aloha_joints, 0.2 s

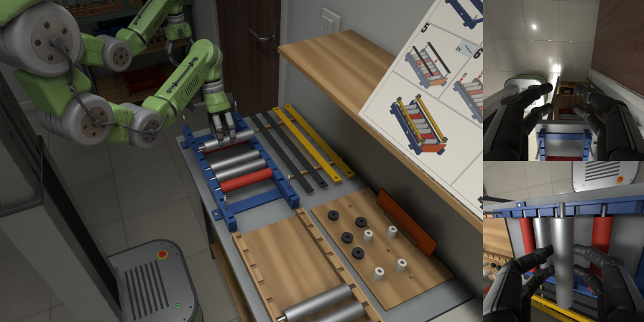R joints -37 6 31 68 86 163 47, 439 -23 108, -1 -40 -92, 1 92 -40, 25, tips 19 -20 146, 18 21 146, -18 21 146, -18 -20 146. L joints 32 -5 51 69 67 -156 -145, 442 421 170, 0 0 -100, 100 0 0, 33, tips 18 25 147, 18 -25 147, -18 -25 147, -18 25 147. Torso joints 813. Base. Camera 190 -835 799, 25 69 -68, 92 -39 -5
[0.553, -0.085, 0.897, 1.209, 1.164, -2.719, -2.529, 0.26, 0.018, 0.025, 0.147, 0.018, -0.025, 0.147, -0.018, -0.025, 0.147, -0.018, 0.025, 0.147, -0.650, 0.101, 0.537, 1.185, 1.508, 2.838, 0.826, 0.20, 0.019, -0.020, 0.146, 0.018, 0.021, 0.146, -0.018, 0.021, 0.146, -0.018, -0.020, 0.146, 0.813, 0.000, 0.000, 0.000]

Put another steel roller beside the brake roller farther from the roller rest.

[0.553, -0.084, 0.899, 1.207, 1.166, -2.720, -2.528, 0.26, 0.018, 0.024, 0.147, 0.018, -0.024, 0.147, -0.018, -0.024, 0.147, -0.018, 0.024, 0.147, -0.734, 0.296, 0.340, 1.146, 1.609, 2.765, 0.998, 0.08, 0.019, 0.001, 0.136, 0.018, -0.010, 0.131, -0.018, -0.011, 0.130, -0.018, 0.011, 0.130, 0.813, 0.000, 0.000, 0.000]
